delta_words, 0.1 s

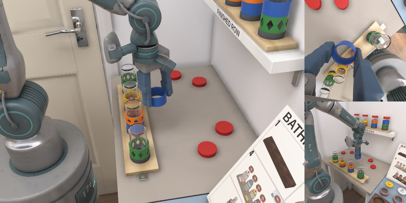R -35 492 672, -2 100 -1, -81 -2 -59, 55. Camera 639, -3 59 80, 100 5 0

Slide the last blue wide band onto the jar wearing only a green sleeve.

R left 26 up 12 near 47 tipnear 1 close 6
